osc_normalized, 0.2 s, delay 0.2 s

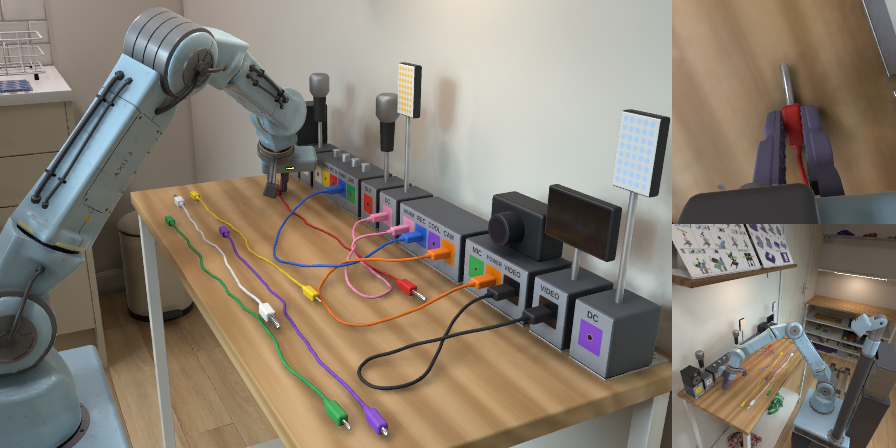R 562 320 817, 12 49 -86, 97 -24 0, 13. Base. Camera 90 -912 1211, 42 84 -34, 90 -44 -1

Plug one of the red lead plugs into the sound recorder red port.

[-0.036, -0.003, 0.102, -0.003, 0.003, -0.013, 0.99, 0.000, 0.000, 0.000]
